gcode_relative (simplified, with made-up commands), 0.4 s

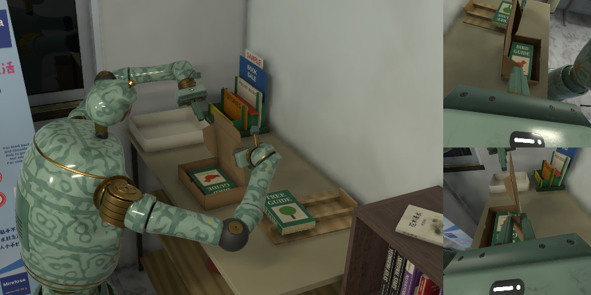R 610 -31 993, 6 94 -33, 99 0 17, 18. L 581 223 1021, 4 -77 -63, -100 1 -8, 0. Base. Camera -211 -1496 1877, 41 79 -46, 89 -45 2

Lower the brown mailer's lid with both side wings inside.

T1 G91 G1 X-18.2 Y0.5 Z-5.0 A-0.2 B-7.8 C-0.3 S17.6
T2 G91 G1 X-13.3 Y-21.1 Z-35.7 A0.0 B-3.6 C-0.3 S0.0
